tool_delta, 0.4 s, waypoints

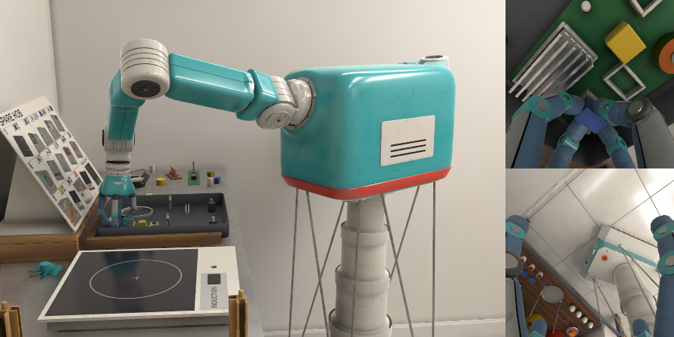R 319 369 1891, 0 100 -1, 24 -1 -97, 126, tips 0 -73 123, 72 0 123, 0 72 123, -72 0 123. L -337 458 1298, -6 99 -8, 99 7 12, 10, tips 0 13 122, 16 0 122, 0 -11 122, -18 0 122. Base. Camera 1296, 0 24 97, 100 0 0

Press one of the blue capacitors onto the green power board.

R498499499500500500500 L501498501501495500490t500486492i479500489m500519488r521500489 B500500500
